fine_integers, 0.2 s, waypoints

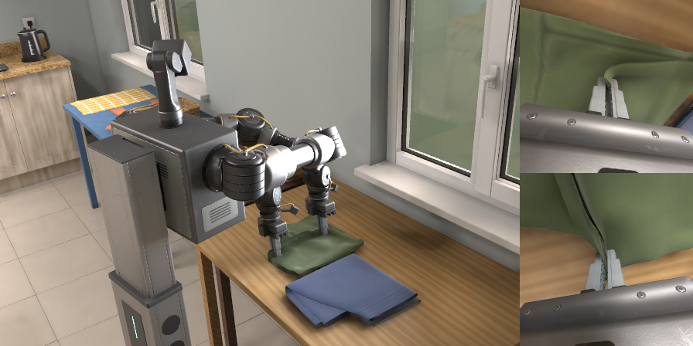R 345 -51 782, -3 -13 -99, -17 -98 14, 6. L 541 -85 788, -2 -11 -99, -17 -98 11, 6. Base. Camera -721 -1239 1836, 59 68 -43, 73 -68 -8
34483,-5132,78183,29961,-2532,-252,576,54063,-8519,78769,30180,-2547,-145,567,0,0,0

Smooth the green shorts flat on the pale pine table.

34553,-4934,79367,29944,-2546,-245,0,54210,-7969,80134,29497,-2500,-204,0,3,0,-2
